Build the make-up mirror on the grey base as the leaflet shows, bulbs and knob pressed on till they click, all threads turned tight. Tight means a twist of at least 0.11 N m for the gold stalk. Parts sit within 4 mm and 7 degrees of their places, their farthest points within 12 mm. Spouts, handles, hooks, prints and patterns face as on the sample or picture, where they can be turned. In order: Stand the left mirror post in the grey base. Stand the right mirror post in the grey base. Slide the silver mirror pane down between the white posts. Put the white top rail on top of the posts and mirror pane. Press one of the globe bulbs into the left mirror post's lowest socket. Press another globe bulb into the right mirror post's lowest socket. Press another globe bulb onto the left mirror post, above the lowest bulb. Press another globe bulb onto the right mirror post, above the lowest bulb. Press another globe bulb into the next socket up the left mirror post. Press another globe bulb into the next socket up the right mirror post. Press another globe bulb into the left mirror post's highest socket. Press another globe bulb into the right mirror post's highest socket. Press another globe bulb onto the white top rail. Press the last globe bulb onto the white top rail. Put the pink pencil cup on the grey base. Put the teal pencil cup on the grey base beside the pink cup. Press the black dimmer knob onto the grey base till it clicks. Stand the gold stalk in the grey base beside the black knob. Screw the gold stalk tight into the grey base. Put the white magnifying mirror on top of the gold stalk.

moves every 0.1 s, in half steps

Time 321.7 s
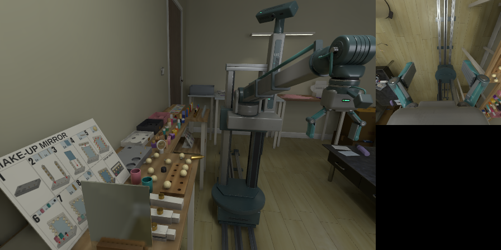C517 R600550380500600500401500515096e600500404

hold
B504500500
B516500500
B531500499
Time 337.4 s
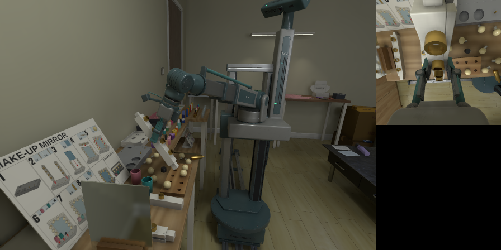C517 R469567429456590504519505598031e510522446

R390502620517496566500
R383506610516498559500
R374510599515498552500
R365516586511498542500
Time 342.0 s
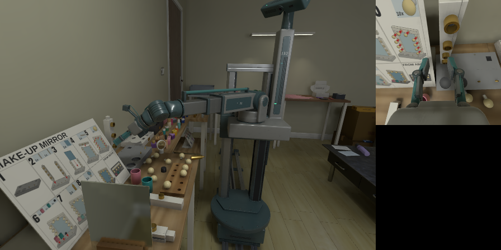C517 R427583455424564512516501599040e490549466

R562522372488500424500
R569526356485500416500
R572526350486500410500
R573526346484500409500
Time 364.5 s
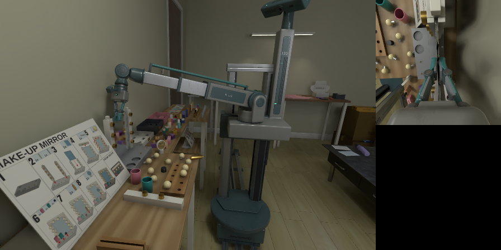C517 R415566487493594466401498516003e442518512

R500504500500500497512
hold
hold
hold
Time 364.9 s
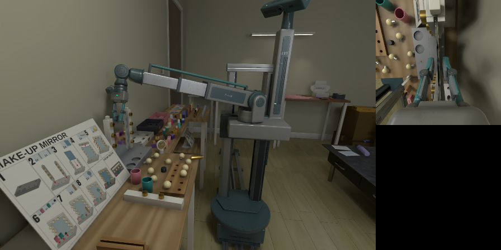C517 R415566487494594466401499516018e442518512

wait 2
R500494503
R501482507
R502464511501498501500
R504446510503494503500
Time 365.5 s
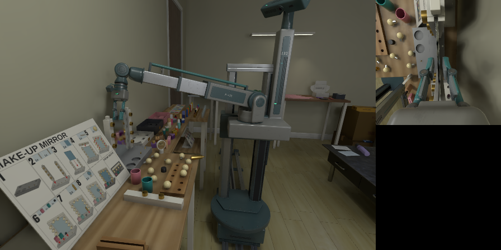C517 R415564488494594466401499515018e442516513

R507438496505482506500
R508442473509466510500
R510450442515446513500
R511456414522428518500
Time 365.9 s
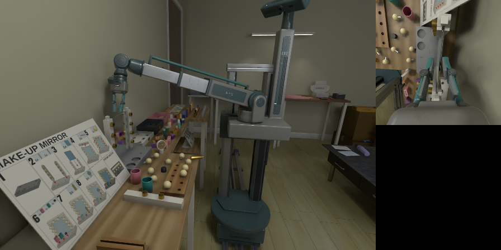C517 R416554484494595470400494498018e443507508

R516460390525412518524
R523464374528402518500
R534480366528402515500
R548508363525408512500
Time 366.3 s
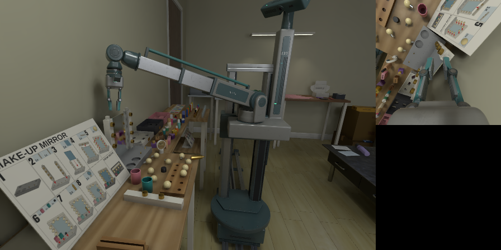C517 R420548464497598483417488446024e443499484

R564538368520420507500
R573562376515434505500
R580578386511448503500
R584592396510460502500
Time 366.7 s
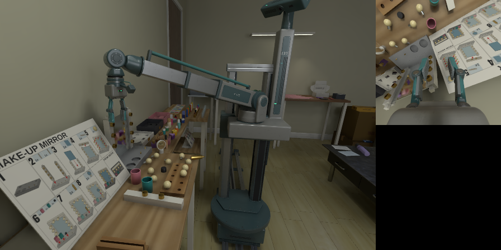C517 R431556443498600493447493415042e453506460

R585600406507468499500
R585606412506474500500
R584608415503480500500
R587610417503482500500
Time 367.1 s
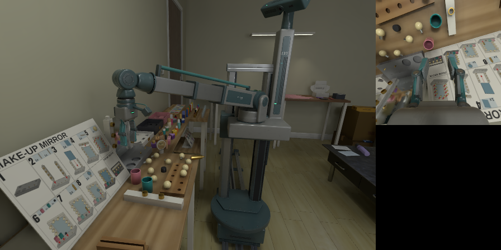C517 R446574427499600497463497407042e465522444

R587610420503484500500
R587610420504484499500
R583606424504486499500
R574598430501488499500
